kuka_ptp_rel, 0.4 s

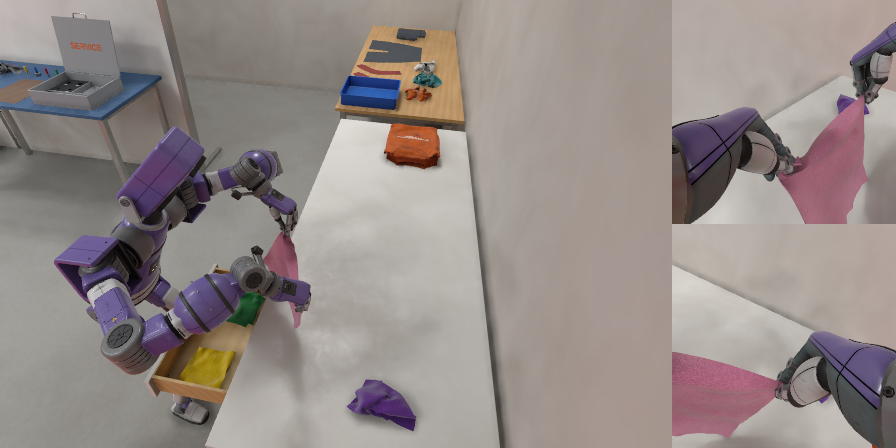R joints 129 43 -82 95 -96 66 -130, 592 -79 1068, -8 29 -95, 98 21 -1, 0, tips 15 44 124, 22 51 126, 4 44 124, -12 47 122. L joints 123 46 -56 125 69 -102 74, 484 120 1129, 13 -12 -98, -99 -4 -13, 0, tips 16 -45 125, 22 -54 127, 3 -45 125, -12 -47 122. Torso joints 376. Base. Camera 864 -721 1956, -19 73 -66, 96 27 2

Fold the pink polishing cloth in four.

R: PTP_REL {A1 4.03, A2 -4.29, A3 -0.89, A4 -4.86, A5 0.56, A6 6.24, A7 -5.13}
L: PTP_REL {A1 1.38, A2 1.16, A3 -4.61, A4 4.14, A5 0.97, A6 -0.85, A7 9.99}
SET_torso({t1 1.0})
